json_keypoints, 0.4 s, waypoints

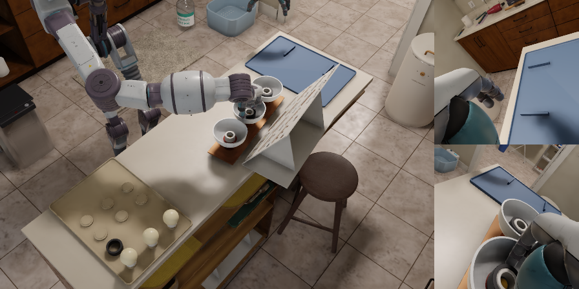R 735 220 91, 0 0 -100, -31 95 0, 33, tips 21 21 153, 22 95 155, 9 55 93. L 382 612 195, 0 0 -100, -71 -71 0, 119, tips 22 22 148, 30 -138 149, 6 -138 150. Camera 1557 -551 1267, -50 38 -78, 60 80 0
{"right": {"points": [734.7, 219.9, 211.1, 742.9, 194.6, 91.1, 726.5, 245.3, 91.2], "thumb": [21.4, 21.0, 153.2], "index": [21.6, 94.7, 154.6], "middle": [8.9, 54.6, 92.7]}, "left": {"points": [382.0, 612.0, 314.7, 333.2, 562.8, 194.5, 431.2, 661.4, 194.8], "thumb": [21.8, 22.0, 147.5], "index": [30.4, -137.9, 148.7], "middle": [5.7, -138.0, 149.7]}}

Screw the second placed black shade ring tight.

{"right": {"points": [735.3, 221.8, 211.4, 741.2, 199.1, 91.5, 728.2, 243.9, 91.4], "thumb": [21.0, 25.0, 153.4], "index": [21.6, 91.0, 154.7], "middle": [8.9, 54.7, 92.7]}, "left": {"points": [382.1, 612.6, 314.5, 333.4, 563.2, 194.4, 431.4, 661.8, 194.6], "thumb": [21.3, 22.5, 147.1]}}
